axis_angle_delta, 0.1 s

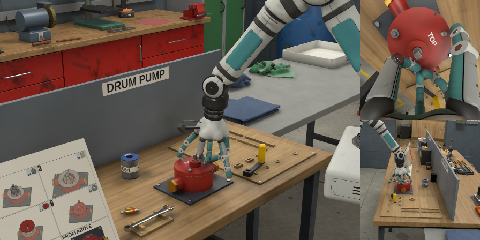R 550 1 918, 9 1 -100, -23 -97 -3, 9, tips 0 -12 133, 92 -30 144, 7 10 133, -8 10 133, -97 -31 142. Base. Camera -1 1384 1613, 40 -85 -35, -91 -42 -1

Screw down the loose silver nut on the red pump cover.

position: 0.0 0.0 0.0; rotation: -0.01 0.02 1.00 3.0; gripper: 0.8; thumb: 0.0 -0.1 0.0; index: 0.5 -0.1 -0.2; little: -0.1 0.0 -0.1
base: 0.0 0.0 0.0
